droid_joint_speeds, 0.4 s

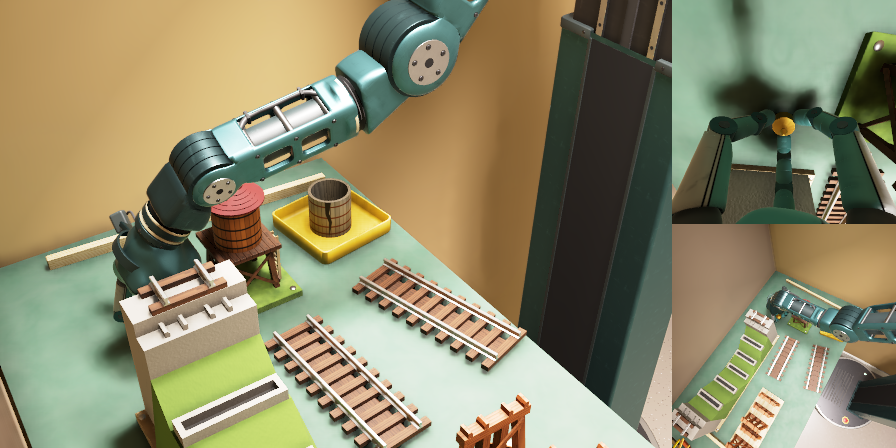R joints 5 30 49 -17 -42 -153, 592 -65 16, 0 0 -100, -92 39 0, 26, tips 0 -21 153, 19 11 152, -18 10 153. Torso joints 777. Base. Camera 790 679 726, -41 -69 -60, -85 52 -2

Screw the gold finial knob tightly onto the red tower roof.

[0.00, -0.02, 0.09, 0.02, -0.06, -0.03, 0.95, 0.000, 0.019, -0.009, -0.021, -0.013, -0.012, 0.026, -0.015, -0.014, 0.000, 0.000, 0.000, 0.000]
